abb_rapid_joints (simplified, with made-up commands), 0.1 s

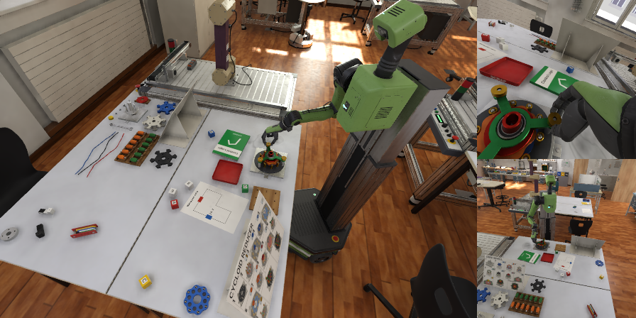R joints -27 21 124 -61 53, 357 -249 807, 13 20 -97, 85 -53 0, 19, tips 9 31 123, 25 64 125, 8 66 125, -10 43 56. Torso joints 746. Base. Camera 747 721 1789, -14 -66 -74, -98 17 3
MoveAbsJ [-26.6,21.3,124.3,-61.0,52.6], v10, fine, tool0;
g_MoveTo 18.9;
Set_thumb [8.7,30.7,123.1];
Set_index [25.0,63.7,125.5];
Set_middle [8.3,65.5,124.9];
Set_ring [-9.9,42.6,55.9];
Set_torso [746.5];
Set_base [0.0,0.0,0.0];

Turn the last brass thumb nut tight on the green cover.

MoveAbsJ [-26.5,21.3,124.2,-61.2,53.2], v10, fine, tool0;
g_MoveTo 4.1;
Set_thumb [28.7,67.6,105.2];
Set_index [20.8,43.5,116.9];
Set_middle [5.3,44.3,115.3];
Set_ring [-9.9,41.9,56.4];
